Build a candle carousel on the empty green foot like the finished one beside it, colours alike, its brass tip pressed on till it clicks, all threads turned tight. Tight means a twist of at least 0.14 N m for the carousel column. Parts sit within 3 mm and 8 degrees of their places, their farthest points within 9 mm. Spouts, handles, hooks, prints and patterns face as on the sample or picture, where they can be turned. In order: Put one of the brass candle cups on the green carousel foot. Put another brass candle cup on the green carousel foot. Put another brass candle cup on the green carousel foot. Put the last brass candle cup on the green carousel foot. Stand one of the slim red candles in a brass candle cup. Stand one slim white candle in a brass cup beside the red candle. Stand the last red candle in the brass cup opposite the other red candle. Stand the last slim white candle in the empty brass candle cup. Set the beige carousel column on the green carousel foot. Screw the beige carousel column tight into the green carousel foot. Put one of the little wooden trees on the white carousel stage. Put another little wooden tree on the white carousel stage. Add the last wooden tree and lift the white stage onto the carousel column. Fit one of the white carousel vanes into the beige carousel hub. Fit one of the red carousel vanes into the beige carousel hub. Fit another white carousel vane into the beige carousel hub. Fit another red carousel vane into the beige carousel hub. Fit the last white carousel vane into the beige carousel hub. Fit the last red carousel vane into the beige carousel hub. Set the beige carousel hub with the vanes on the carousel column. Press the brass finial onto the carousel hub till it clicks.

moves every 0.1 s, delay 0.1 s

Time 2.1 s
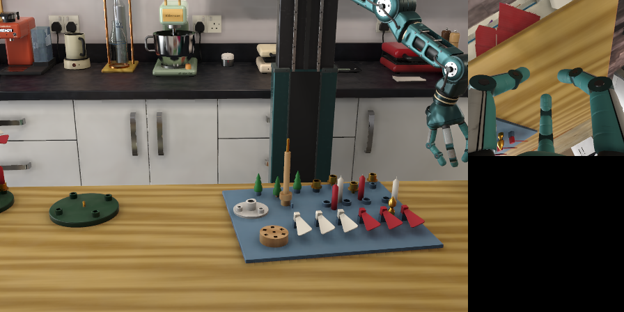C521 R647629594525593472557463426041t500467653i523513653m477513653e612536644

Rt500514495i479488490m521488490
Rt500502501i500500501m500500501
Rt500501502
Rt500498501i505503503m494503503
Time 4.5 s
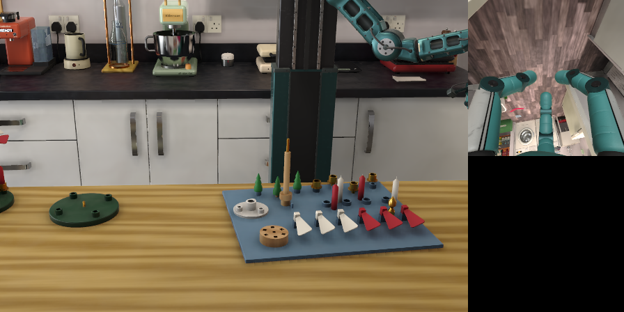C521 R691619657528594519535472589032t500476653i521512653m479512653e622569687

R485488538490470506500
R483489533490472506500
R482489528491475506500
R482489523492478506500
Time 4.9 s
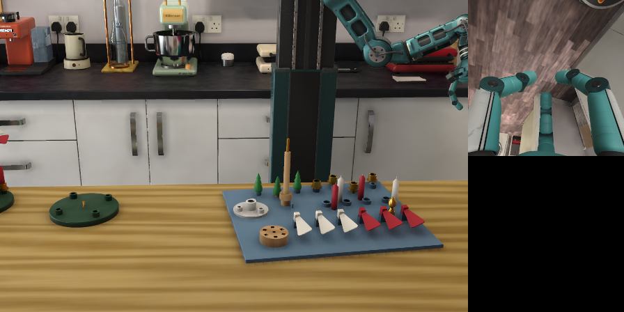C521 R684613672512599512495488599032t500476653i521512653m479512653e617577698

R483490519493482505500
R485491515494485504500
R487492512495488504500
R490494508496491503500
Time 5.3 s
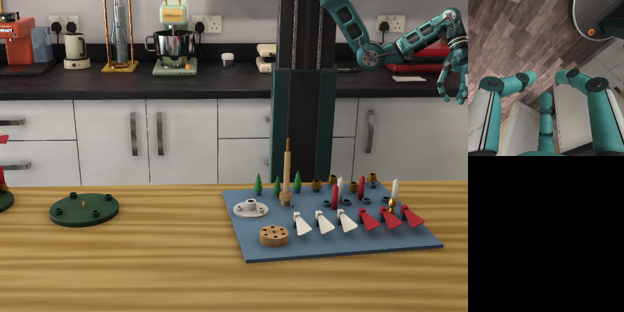C521 R676609680503600504470497595032t500476653i521512653m479512653e612581704

R494497505497494502500
R497499502
hold
hold
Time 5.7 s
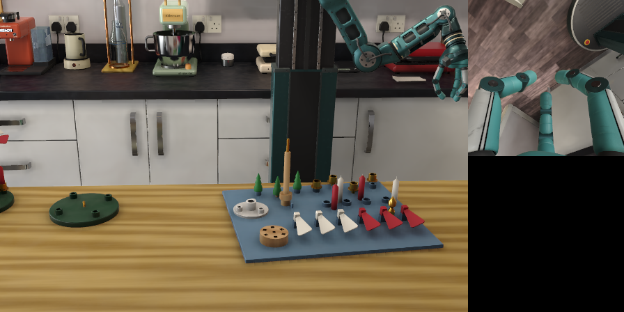C521 R674608681500600500463500593032t500476653i521512653m479512653e611582706

R501495504500497500500
R501489509500494500500
R503487520500491500500
R506489530500489500500
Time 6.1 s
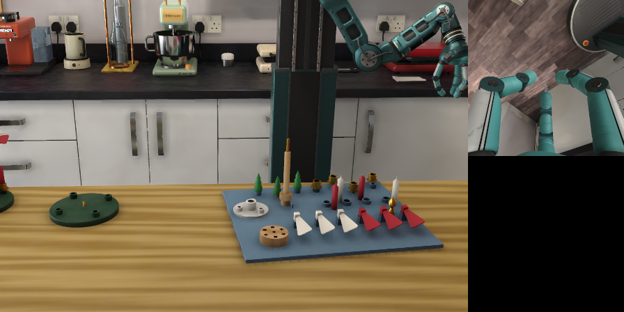C521 R674605684500600500458500591032t500476653i521512653m479512653e611582707

R508492540500486500500
R509495545500484500500
R509497547500483500500
R509498546501484500500
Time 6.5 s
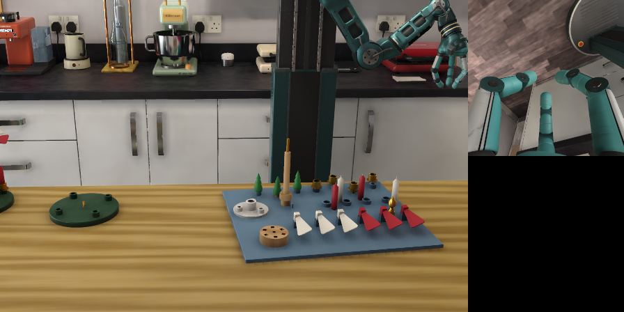C521 R678602701500600499439501580032t500476653i521512653m479512653e613582713

R508500544501484500500
R507502539501486500500
R506504532500488500500
R505506525500490500500
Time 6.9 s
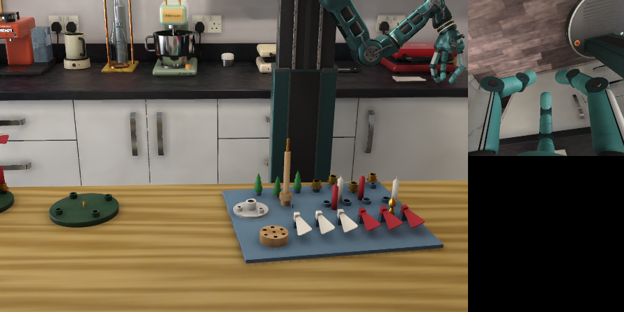C521 R681602719500600500423500564032t500476653i521512653m479512653e613581720

R503507517501493500500
R502507509501496499500
R500505503
hold
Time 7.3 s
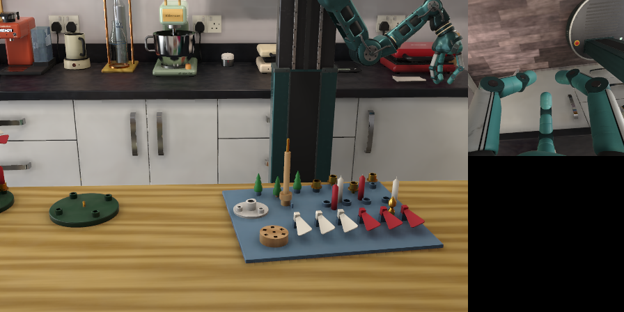C521 R683605726500600500418500557032t500476653i521512653m479512653e613581723

R500499500500500500500
hold
hold
B500500495
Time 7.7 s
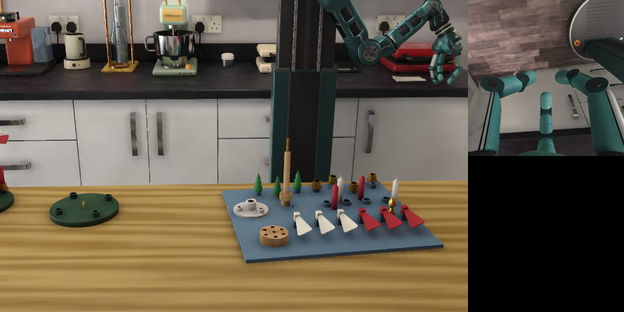C521 R683605726500600500418500557032t500476653i521512653m479512653e613581723

B500500485
B500500473
B499500462
R499500499 B499500453
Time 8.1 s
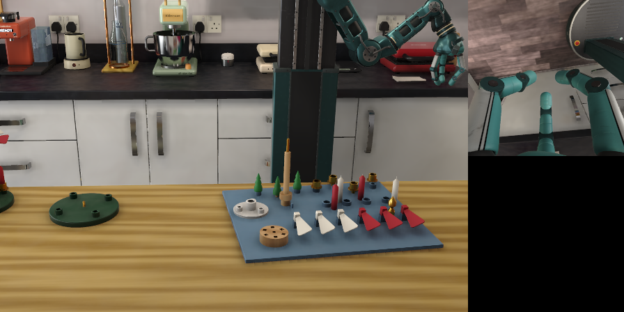C521 R683605721500600500420500560032t500476653i521512653m479512653e612581721

B499500444
R500500499 B499500437
R500500499 B499500431
B499500426
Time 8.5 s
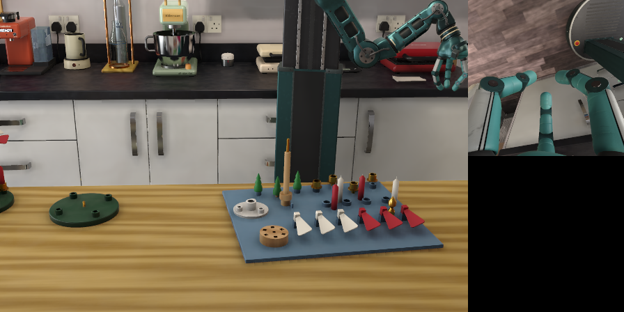C521 R678605700500600500433500574032t500476653i521512653m479512653e610581715

B499500422
B499500420
B499500420
B498500421
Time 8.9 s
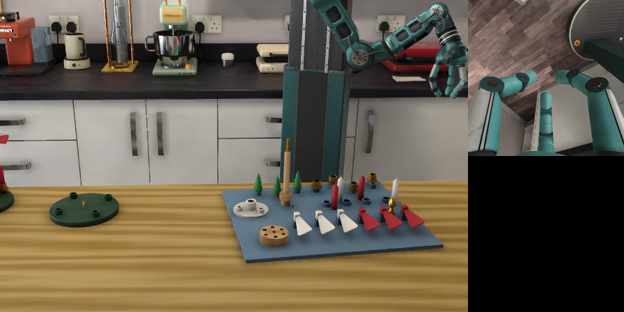C521 R668605676500600500452500587032t500476653i521512653m479512653e605581706

B498500423
R500500500 B499500428
B499500433
B499500440
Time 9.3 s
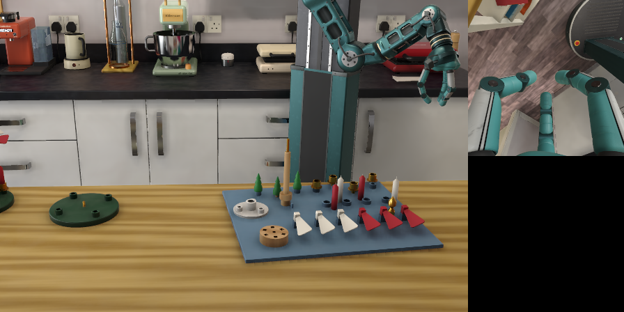C521 R653605655500600500472500596032t500476653i521512653m479512653e597581699

B499500448
B500500458
R501500501 B500500468
B499500478
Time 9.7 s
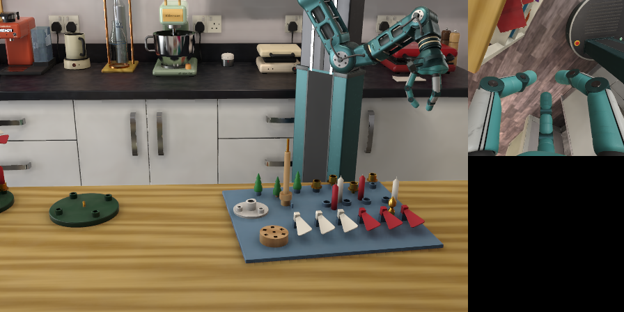C521 R640605644500600500487500599032t500476653i521512653m479512653e592581694

B499500489
R501500501 B503500497
B511500502
B521500504
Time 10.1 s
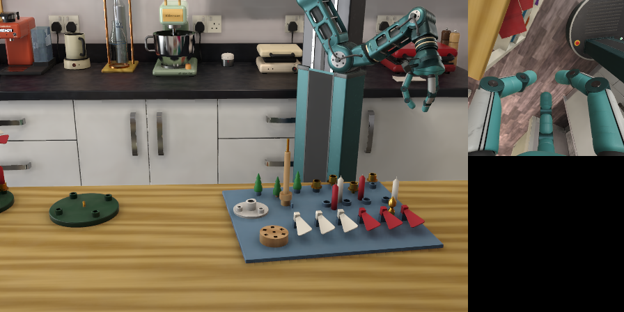C521 R637605642500600500490500599032t500476653i521512653m479512653e590581693

B532500505
B542500506
B550500507
B557500508
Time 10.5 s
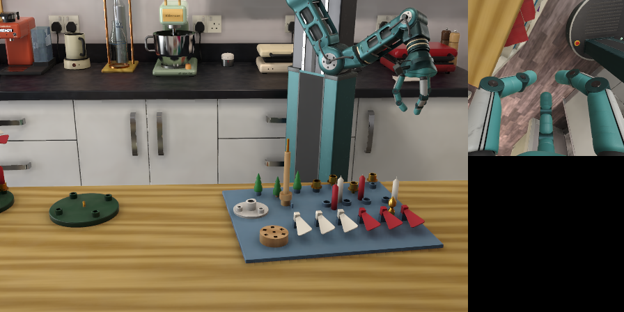C521 R627605633500600500489500599032t500476653i521512653m479512653e581581685

B562501508
B566501509
B568501507
B568500506
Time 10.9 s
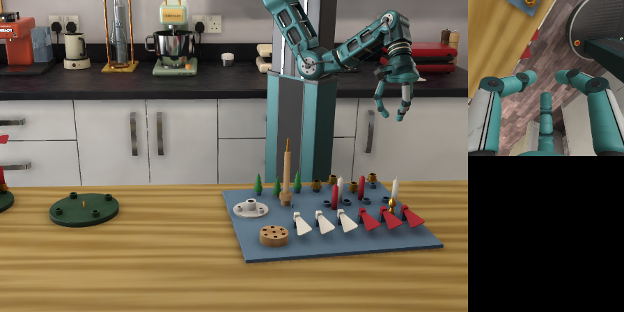C521 R610605616500600500486500599032t500476653i521512653m479512653e563581668

B566500507
B563501508
B558501509
B552500505
